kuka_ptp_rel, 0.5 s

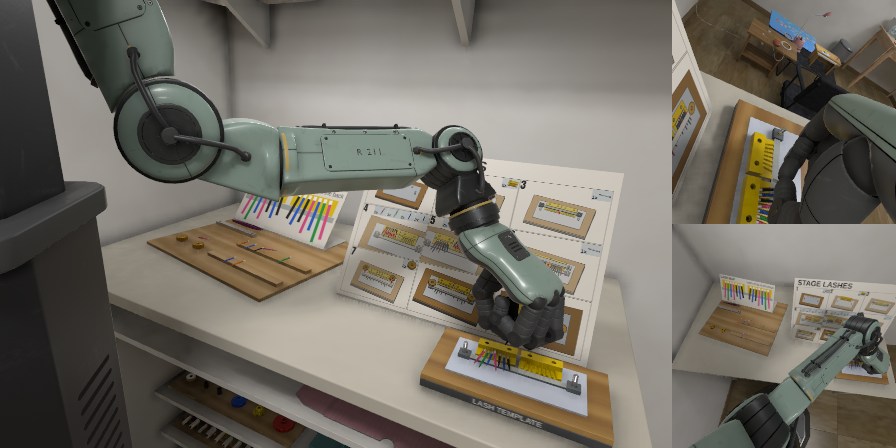R joints 76 13 77 -33 -77 70, 111 -539 60, 2 2 -100, -79 -61 -3, 0, tips 22 47 129, 25 64 130, 8 53 80, -13 50 72. Torso joints 826. Base. Camera -353 -259 384, 94 -8 -32, -8 -100 3

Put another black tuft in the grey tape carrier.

PTP_REL {A1 2.17, A2 2.26, A3 -4.96, A4 0.03, A5 3.44, A6 -0.33}
